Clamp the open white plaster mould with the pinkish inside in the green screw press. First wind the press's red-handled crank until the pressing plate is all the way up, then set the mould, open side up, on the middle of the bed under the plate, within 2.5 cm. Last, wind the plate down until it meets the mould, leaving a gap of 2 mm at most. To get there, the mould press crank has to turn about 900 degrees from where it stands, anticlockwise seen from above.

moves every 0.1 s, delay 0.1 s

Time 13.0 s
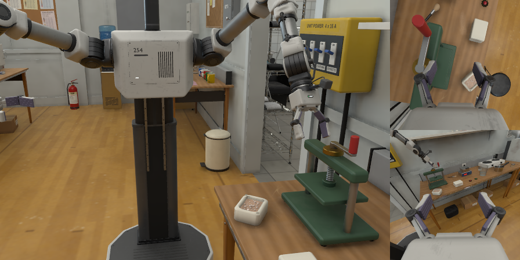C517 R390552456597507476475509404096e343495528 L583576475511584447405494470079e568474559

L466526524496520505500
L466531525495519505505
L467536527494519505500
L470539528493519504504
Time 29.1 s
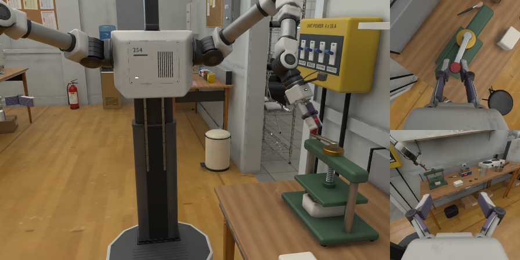C517 R389551456597507476475509404096e343495529 L602576505539582457427499432022e588474583

L557501490
L553501476
L546501465
L535500455
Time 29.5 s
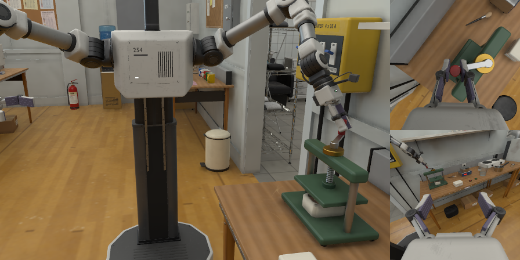C517 R389552456597507475475509404096e343495528 L623576496539582458427500431021e591481579

L523500447
L507499442
R500499500 L492499440
R498500500 L472499444
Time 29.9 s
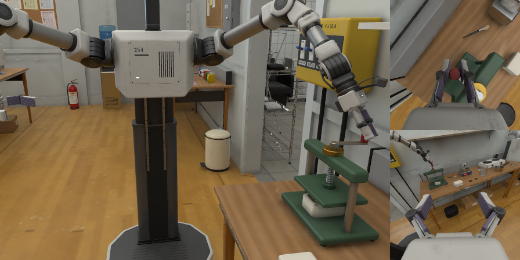C517 R391551456597508475475509404096e344495528 L629576478540582459428501431021e583486563

L457499451
L445499465
L441498480
R500498503 L441498497
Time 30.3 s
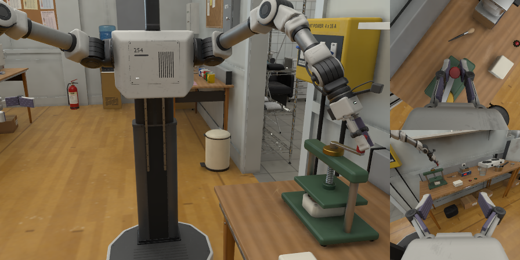C517 R390552456597507475475509404096e343495529 L613576459541581458427501431021e568490547

L441498511
L445498525
L452499536
R499499502 L462499546
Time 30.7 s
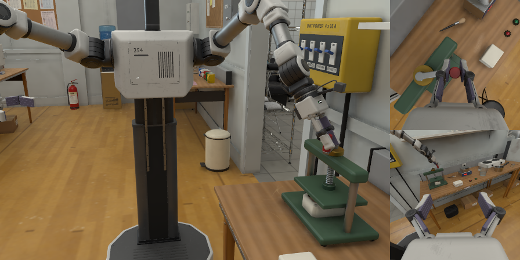C517 R390552456597507476475509404096e343495529 L591576465541581458427501431021e556481546

L473499554
L488499559
R499499502 L501499560
L516499556
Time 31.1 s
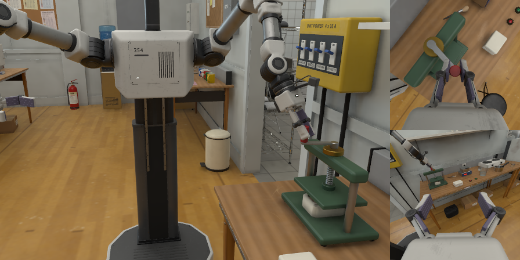C517 R390552456597507475475509404096e343495529 L584576488540581456427500432022e560468559

L530499552
R501498503 L543500542
L552500530
R501499501 L557500514
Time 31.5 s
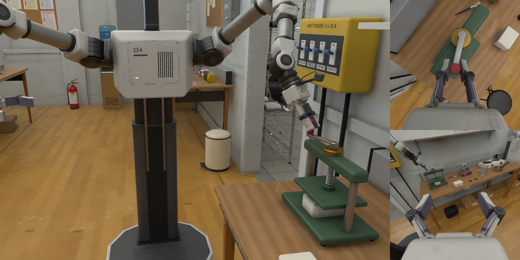C517 R389551456597507476475509404096e343495529 L598576504539581457427499432022e585473580

L559501498
L555500483
L550500472
L541500461
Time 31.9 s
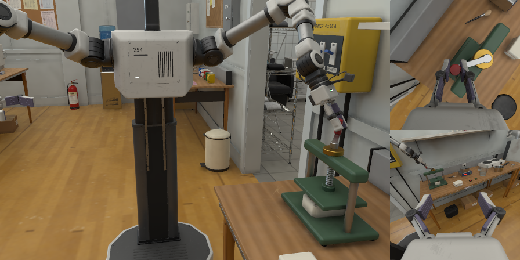C517 R389552456597507475475509404096e344495528 L620576499538582458427499432021e592481582

L531500452
L516500445
L502499441
R501499501 L484499442
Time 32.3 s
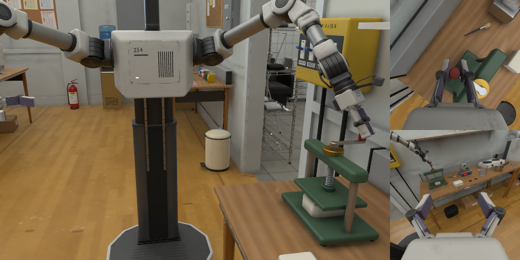C517 R390551456597507475475509404096e344495528 L629576479540582459428501431021e581487561

R498500501 L468499446
L452499457
L442499470
L438499486
